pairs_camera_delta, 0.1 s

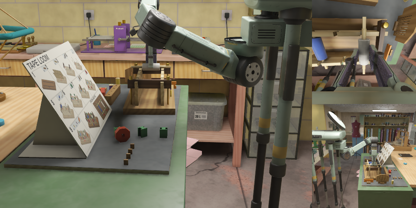R -20 -172 1540, 1 93 37, 3 -37 93, 29. Base. Camera 1306, 0 -96 -29

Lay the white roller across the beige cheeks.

position x=+0 y=+2 z=+1 grip=-9 | base forward=+0 left=+0 turn_left=+0.0
